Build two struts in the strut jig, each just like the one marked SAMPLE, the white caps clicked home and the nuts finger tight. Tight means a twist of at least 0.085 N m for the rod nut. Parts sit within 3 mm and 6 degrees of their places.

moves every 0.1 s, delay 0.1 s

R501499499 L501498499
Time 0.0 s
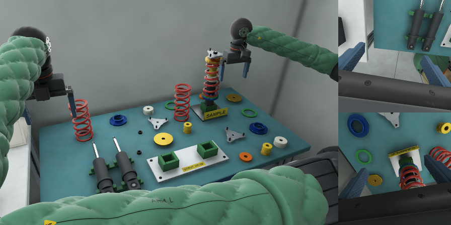C534 R575621504500600500405500470110e695605497 L417604399500600500595500530110e449560276

R501497499 L502497499
R501494499e495497500 L502494499e495502506
R501490499e496493500 L502490499e495497506
R502486499e496488500 L501485499e495492507
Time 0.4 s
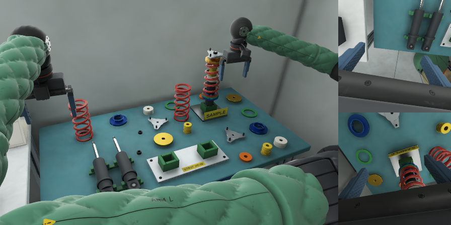C534 R575620504500600500405500470110e695605497 L417603399500600500595500530110e449559276

R502483499e496486500 L502482499e496490507
R501477500e495482500 L501477499e495488507
R501474500e494479500 L501474499e495486507
R501472499e494477500 L501471499e495484507
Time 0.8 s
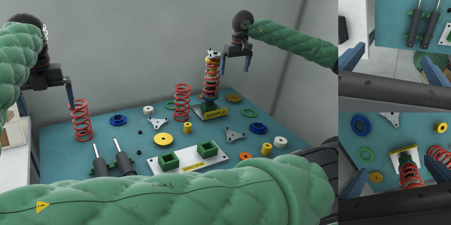C534 R575612504500600500405500470110e695598497 L417596399500600500595500530110e449553276

R501474499e495478500 L502474498e495485507
R501476499e495480500 L502476499e495485507
R502477499e495480500 L502477499e495485507
R502478499e495481500 L502477499e495485507
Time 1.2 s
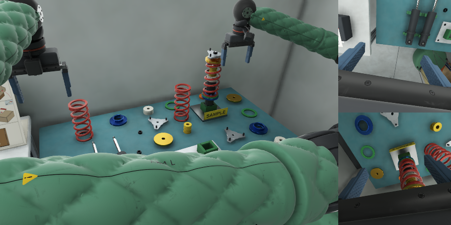C534 R575601504500600500405500470110e695586497 L417584399500600500595500530110e449541276

R501478499e495480500 L502477499e495485507
R501477499e495479500 L501476499e495484507
R501475499e495478500 L501475499e495484507
R502476499e495480500 L502477499e495485507
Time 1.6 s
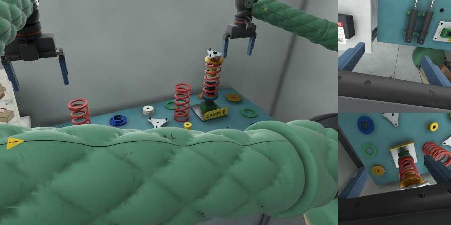C534 R575593504500600500405500470110e695579497 L417576399500600500595500530110e449534276

R502478499e495481500 L502478499e495486507
R502478500e495481500 L502477499e495486507
R501477500e494480500 L502476499e495486507
R501478499e494480500 L502477499e495486507
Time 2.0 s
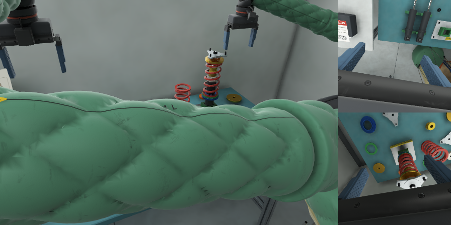C534 R575584504500600500405500470110e695570497 L417567399500600500595500530110e449525276

R501480499e495482500 L502479498e495487507
R502479499e495482500 L501479498e495487507
R502478499e494482500 L501478499e495487507
R502479499e494482500 L502479499e494488508
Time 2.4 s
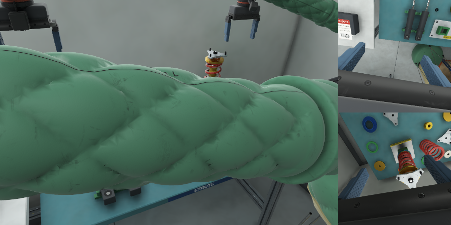C534 R575576504500600500405500470110e695562497 L417559399500600500595500530110e449516276

R501478499e494480500 L502477499e494486508
R501477499e494479500 L502476499e495484508
R501478499e494481500 L502477499e495486508
R502480499e494483500 L502480499e494488508
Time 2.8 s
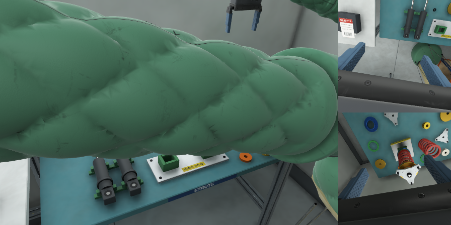C534 R575567504500600500405500470110e695553497 L417550399500600500595500530110e449508276

R502478499e494481500 L502478499e494487508
R501477499e494479500 L501477499e495485507
R501478499e494481500 L502477498e495487508
R502480499e494484500 L502480498e494489508
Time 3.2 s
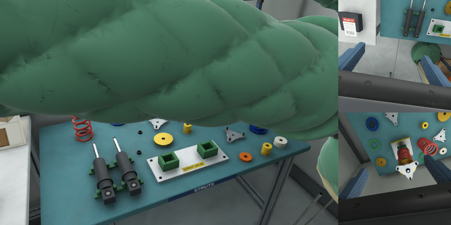C534 R575559504500600500405500470110e695544497 L417542399500600500595500530110e449499276

R502477499e494481500 L502477499e494487508
R502477499e494480500 L502477499e494486508
R502479499e495480500 L502478499e494485508
R502485499e495484500 L502484498e494487507
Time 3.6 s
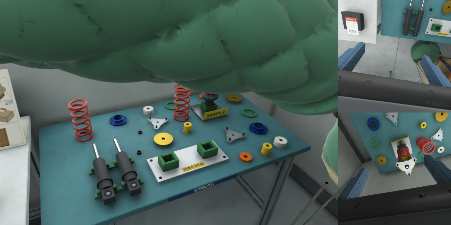C534 R575549504500600500405500470110e696534497 L417532399500600500595500530110e449488276

R501488500e494488500 L502487499e494492509
R501493499 L502492499
hold
hold
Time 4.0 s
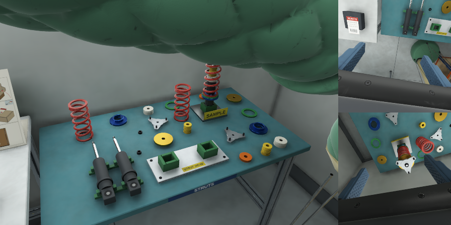C534 R575547504500600500405500470110e696531497 L417530399500600500595500530110e449484276

hold
hold
hold
L502498498
L501503498
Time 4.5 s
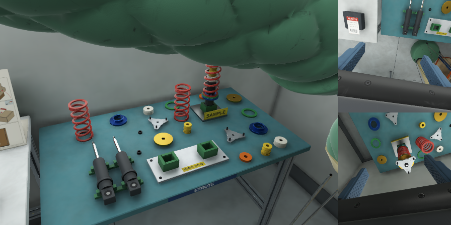C534 R575546504500600500405500470110e696531497 L417530399500600500595500530110e450484275

L499510498500499499500
L498518498500498499500e490519510
L497525498499497499500e489524509
L497532498499497498500e489526508
